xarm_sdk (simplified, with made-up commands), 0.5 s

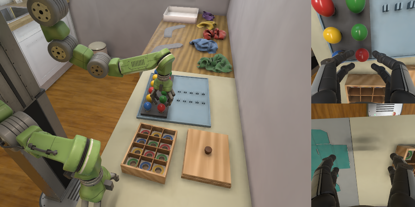R 459 -293 147, 0 0 -100, 0 100 0, 126, tips 18 -74 147, 18 74 147, -18 74 147, -18 -74 147. L 537 257 103, -1 0 -100, 100 -6 -1, 42, tips 18 29 146, 18 -29 146, -18 -29 147, -18 29 147. Base. Camera 679 -495 784, -17 72 -67, 97 23 0
right.set_servo_cartesian([459.4, -293.3, 147.5, 180.0, -0.1, 180.0])
right.set_gripper_position(850)
right.move_thumb(18.4, -73.8, 146.7)
right.move_index(18.4, 73.6, 146.7)
right.move_middle(-18.4, 73.6, 146.7)
right.move_ring(-18.4, -73.6, 146.7)
left.set_servo_cartesian([537.3, 256.5, 102.7, -179.6, 0.1, 86.7])
left.set_gripper_position(283)
left.move_thumb(18.4, 28.9, 146.5)
left.move_index(18.4, -29.0, 146.5)
left.move_middle(-18.4, -29.0, 146.7)
left.move_ring(-18.4, 29.1, 146.5)
base.move(0.0, 0.0, 0.0)

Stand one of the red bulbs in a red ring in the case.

right.set_servo_cartesian([459.3, -293.4, 147.5, 180.0, 0.0, 180.0])
left.set_servo_cartesian([532.4, 253.0, 76.3, -179.6, 0.1, 86.5])
left.move_thumb(18.4, 29.0, 146.5)
left.move_index(18.4, -28.8, 146.4)
left.move_middle(-18.4, -29.2, 146.6)
left.move_ring(-18.4, 29.2, 146.4)
